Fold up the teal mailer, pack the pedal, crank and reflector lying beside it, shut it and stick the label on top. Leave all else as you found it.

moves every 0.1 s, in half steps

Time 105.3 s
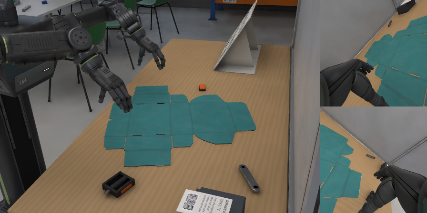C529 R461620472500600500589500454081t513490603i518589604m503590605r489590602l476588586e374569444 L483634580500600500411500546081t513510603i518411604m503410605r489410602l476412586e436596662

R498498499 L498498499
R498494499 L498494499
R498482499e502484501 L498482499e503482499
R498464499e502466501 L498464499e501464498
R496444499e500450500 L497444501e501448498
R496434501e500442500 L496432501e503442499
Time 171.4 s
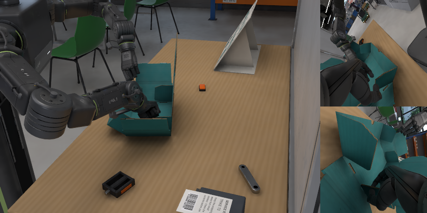C529 R488658500547587488506511599000t514529592i516541591m506538549r491536547l482535542e430598421 L466643562524597507506491599010t514476591i514444591m505463562r492466556l482467550e425585646

L499546496
L498542493
L497536490
hold
L498512495
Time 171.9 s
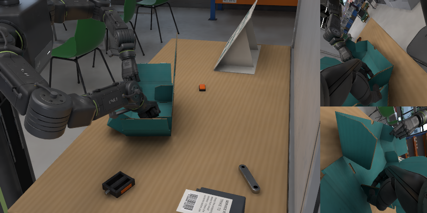C529 R488658500547587488506511599000t514529592i516540591m506538549r491536547l482535542e430598421 L466651561524597507506491599010t514476591i514444591m505463562r492466556l482467550e426589645

hold
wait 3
Rt506521484i503489492
L501500498
hold
hold
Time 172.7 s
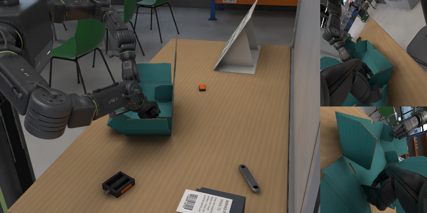C529 R488658500547587488506511599000t514529592i516541591m506538549r491536547l482535542e430598421 L466651561524597507506491599010t514476591i514444591m505463562r492466556l482467550e426589645

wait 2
Lt500495500i500505500
hold
Li500505500
Li500505500
Li500505500
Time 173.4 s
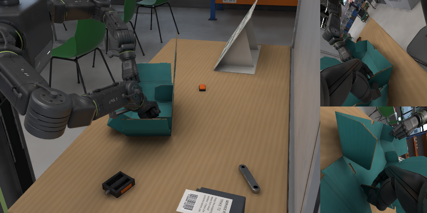C529 R488658500547587488506511599000t514529592i516541591m506538549r491536547l482535542e430598421 L466651561524597507506491599003t514472591i515450592m505463562r492466556l482467550e427589645

Lt500504500i501505500
Li500505500
Li500505500
Lt501495498i501503498m500500499r500500499
Lt500498500i500502499m499500500r500500499
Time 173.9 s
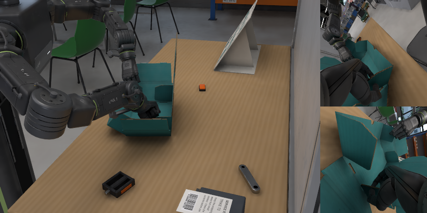C529 R488658500547587488506511599000t514529592i516541591m506538549r491536547l482535542e430598421 L466651561524597507506491599003t514475591i516456592m505463562r492466556l482467550e427589645

Lt500496500i500501500m500500501r500501500
Lt500496501m500500501r500500501
Lt500495500
Lt501495498i501504498m500500499r500500499
Lt501490494i502510493m500500497r500500498l500500498
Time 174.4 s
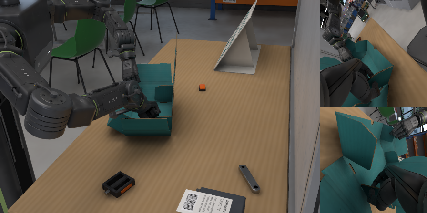C529 R488658500547587488506511599000t514529592i516541591m506538549r491536547l482535542e430598421 L466651561524597507506491599000t515470591i516457592m505463562r492466555l482467550e427589645

Lt502484490i503514489r500500497
Li503515488m500500497l501500498
Lt502484490m500500497r500500498l501500498
Li503515488r500500498
Lm500500497r500500498l500500498
Lr500500498l500500498
hold
Lm500500498r500500498l500500498
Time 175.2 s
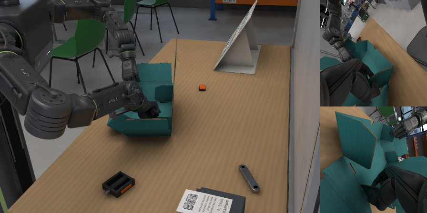C529 R488658500547587488506511599000t514529592i516541591m506538549r491536547l482535542e430598421 L466651561524597507506491599000t515470590i516458591m505462557r492467551l482467546e426589645

L498502499
L500506500
L509508499m500500498r500499499l500499499
Rt506521483i502490493 L527508497
L542508496501500503500
L553510496500500506500
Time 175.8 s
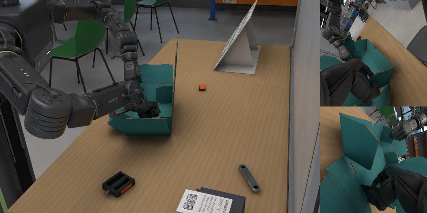C529 R488658500547587488506511599000t514529592i516541591m506538550r491536547l482535542e430598422 L468652561524597507506491599000t515470590i516459591m505461556r492466548l482466543e428590643

L555518495501498509500t502483490i503514489m500500498r499499499l500499499
L555524495500498511500
L553532496500498511500
L550538497500498511500
L539536497
